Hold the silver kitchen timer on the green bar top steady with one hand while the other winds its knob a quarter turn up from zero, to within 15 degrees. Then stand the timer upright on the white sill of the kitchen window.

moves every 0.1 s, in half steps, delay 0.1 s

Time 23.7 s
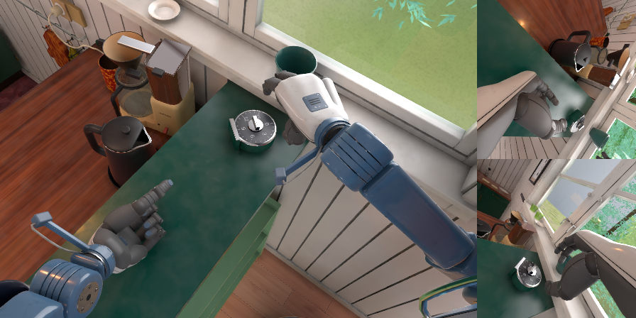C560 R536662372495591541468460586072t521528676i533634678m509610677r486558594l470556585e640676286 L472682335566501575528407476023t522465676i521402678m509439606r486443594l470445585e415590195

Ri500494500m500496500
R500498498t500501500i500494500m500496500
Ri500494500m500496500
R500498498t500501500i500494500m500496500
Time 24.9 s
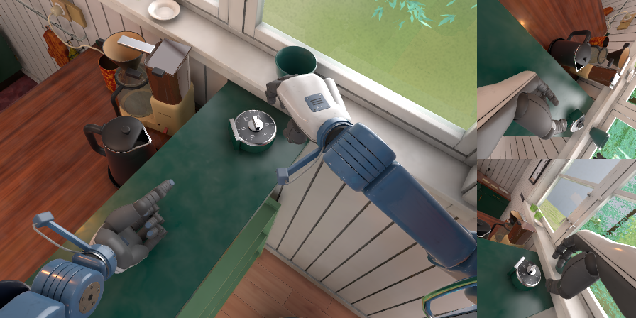C560 R536662372495591541468460586049t521533677i534612678m509594677r486558594l470556585e641675287 L472681335566501575528407476023t522465676i521402678m509439606r486443594l470445585e415591195

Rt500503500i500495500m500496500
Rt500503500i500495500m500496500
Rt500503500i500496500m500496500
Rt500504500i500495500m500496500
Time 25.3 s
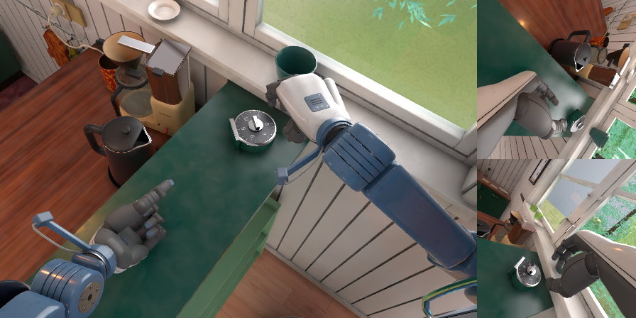C560 R536662372495591541468460586040t521537677i534606678m509590677r486558594l470556585e641675287 L472681335566501575528407476023t522465676i521402678m509439606r486443594l470445585e415590195

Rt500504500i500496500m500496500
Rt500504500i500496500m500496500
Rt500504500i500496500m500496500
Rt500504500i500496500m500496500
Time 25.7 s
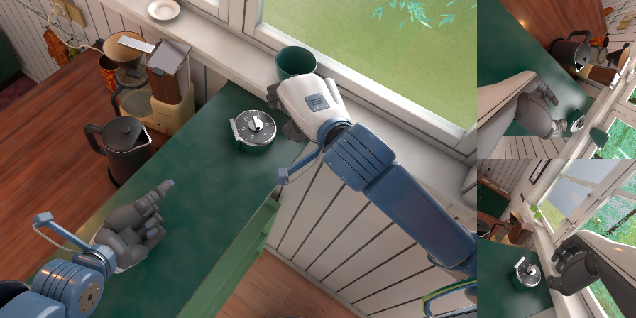C560 R536662372495591541468460586030t522541677i534601678m509585677r486558594l470556585e641675287 L472681335566501575528407476023t522465676i521402678m509439606r486443594l470445585e415590195

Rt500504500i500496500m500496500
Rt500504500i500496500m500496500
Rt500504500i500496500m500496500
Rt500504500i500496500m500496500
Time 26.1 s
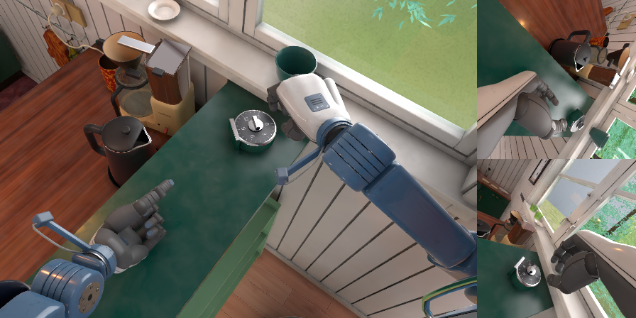C560 R536662372495591541468460586021t522546677i534596678m509580678r486558594l470556585e641675287 L472681335566501575528407476023t522465676i521402678m509439606r486443594l470445585e415590195

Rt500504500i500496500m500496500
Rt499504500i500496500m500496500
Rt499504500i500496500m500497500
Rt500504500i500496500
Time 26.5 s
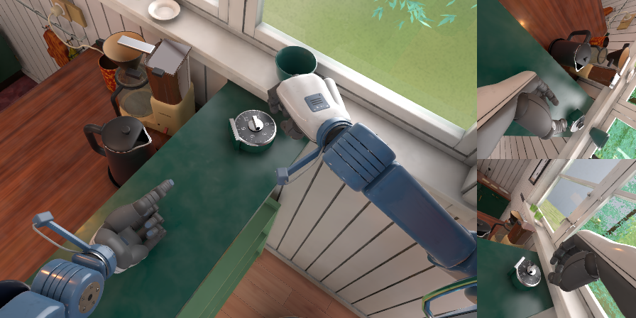C560 R536662372495591541468460586011t521551677i534591678m509575678r486558594l470556585e641675287 L472681335566501575528407476023t522465676i521402678m509439606r486443594l470445585e415590195

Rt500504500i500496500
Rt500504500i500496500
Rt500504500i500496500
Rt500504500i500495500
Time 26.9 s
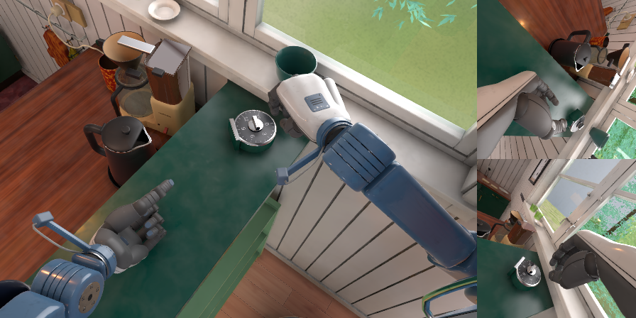C560 R536662372495591541468460586003t521555677i534586678m509574678r486558594l470556585e641675287 L472681335566501575528407476023t522465676i521402678m509439606r486443594l470445585e415590195

Rt500494500i500497500m500509500
Rt500490500i500502500m500512500
Rt500487500i500507500m500512500
Rt500487500i500510500m500513500
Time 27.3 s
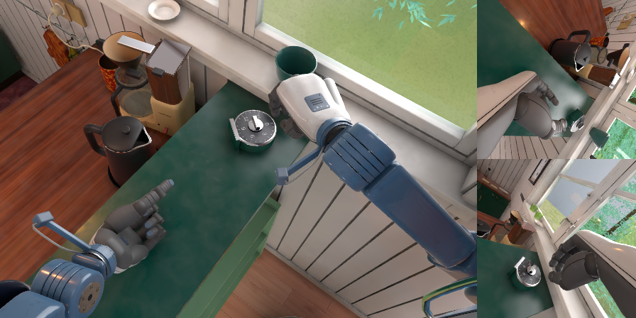C560 R536662372495591541468460586012t521550677i534584678m509583677r486558594l470556585e641675287 L472681335566501575528407476023t522465676i521402678m509439606r486443594l470445585e415590195

Rt500488500i500511500m500512500
Rt500488500i500511500m500513500
Rt500489500i500511500m500511500
Rt500489500i500511500m500511500
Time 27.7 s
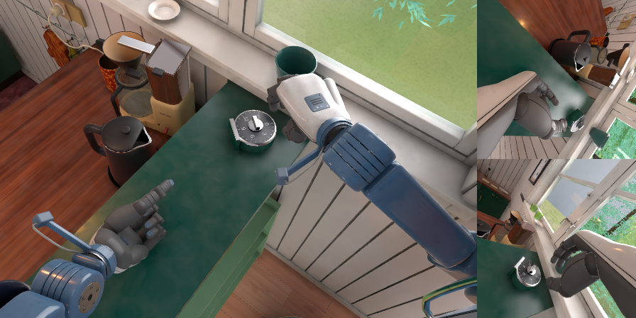C560 R536662372495591541468460586041t521536677i534598678m509598677r486558594l470556585e641675287 L472681335566501575528407476023t522465676i521402678m509439606r486443594l470445585e415590195

Rt500488500i500511500m500511500
Rt500488500i500511500m500511500
Rt500488500i500511500m500511500
R502500498500500502500t500489500i500511500m500511500
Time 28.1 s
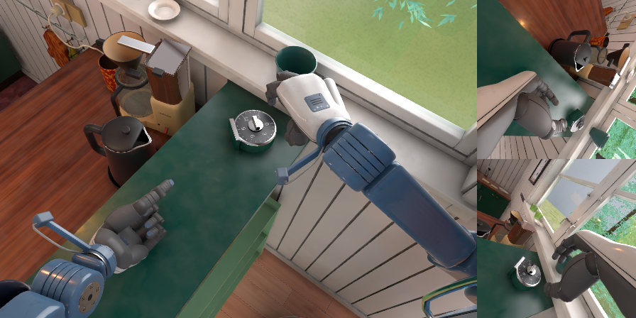C560 R536662372495591541468460586069t521521677i534612678m509612678r486558594l470556585e641675287 L472681335566501575528407476023t522465676i521402678m509439606r486443594l470445585e415590195

R501502504500498508500t500489500i500511500m500511500
R498508510499496514500t500489500i500511500m500511500
R496514518498494520500t500488500i500511500m500511500
R495520523494492525500t500488500i500511500m500511500
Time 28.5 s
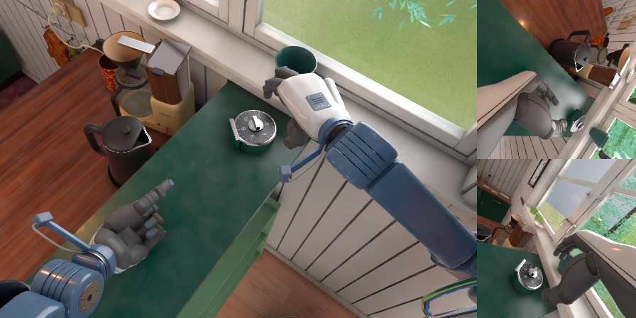C560 R535664374488591540469458585097t521508677i534626678m509626678r486558594l470556585e643676286 L472681335566501575528407476023t522465676i521402678m509439606r486443594l470445585e415590195

R491526533490492528500t500488500i500509500m500511500
R488526536483496529500t500490500i499506500m500511500
R486526538475502521500t501492500i500510500m500511500
R484524535471506512500t501490498i500512499m500511500
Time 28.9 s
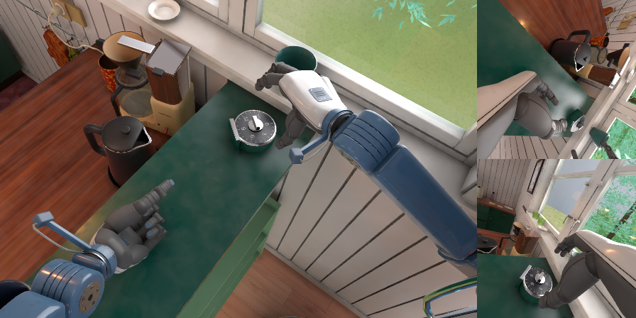C560 R531670380470591530473462589124t521493677i533637678m509640678r486558594l470556585e647676286 L472681335566501575529407476023t522465676i521402678m509439606r486443594l470445585e415590195

R485522532470510506500
R489520524469512501500t500495499i500504499
R492518519472514498500
R495516515474514496500
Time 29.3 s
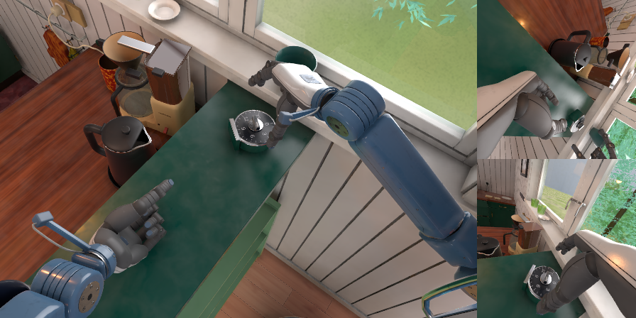C560 R527675386468594510481483597136t522484675i534648677m509649678r486558594l470556585e638674291 L472682335566501575528407476023t522465676i521402678m509439606r486443594l470445585e415590195

R497514512479512495500
R498514508482510496500
R499520506488508497500
R500522502493504496500
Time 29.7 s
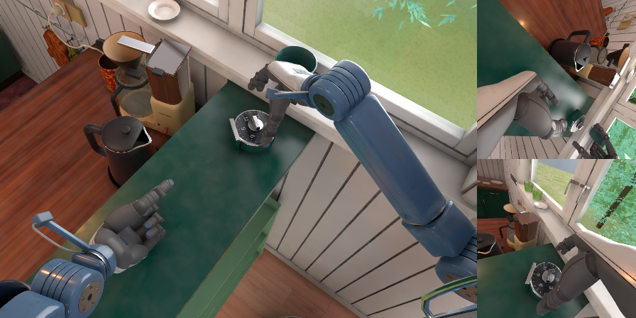C560 R526679388470595498489499599136t522484675i534648677m509649678r486558594l470556585e628672294 L472681335566501575529407476023t522465676i521402678m509439606r486443594l470445585e415590195

R502514500
hold
hold
hold
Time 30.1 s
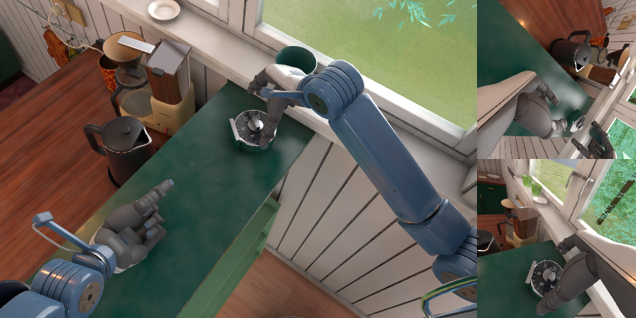C560 R526682388472596496490501600136t522484675i534648677m509649678r486558594l470556585e626671295 L472681335566501575528407476023t522465676i521402678m509439606r486443594l470445585e415590195

R503498497
R500516498
R498538498
R497554497
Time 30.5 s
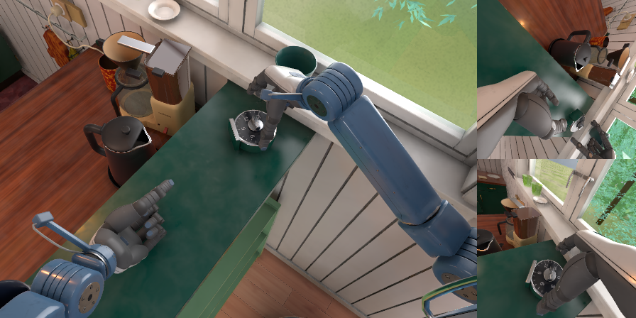C560 R526685388472596496490501600136t522484675i534648677m509649678r486558594l470556585e626672294 L472681335566501575528407476023t522465676i521402678m509439606r486443594l470445585e415590195

R497556497502502502500
R498546498
R501534496
R503516497
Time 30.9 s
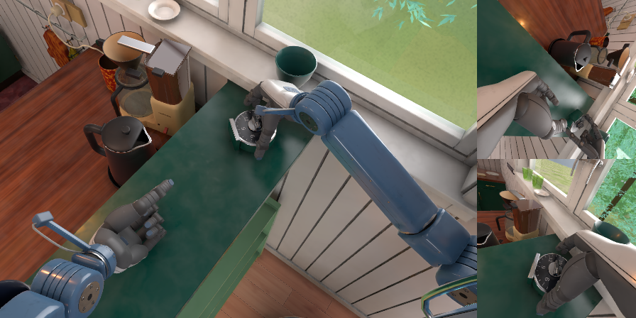C560 R524696388471596497491501600136t522484675i534648677m509649678r486558594l470556585e627673290 L472681335566501575528407476023t522465676i521402678m509439606r486443594l470445585e415590195

R503504497
hold
hold
hold
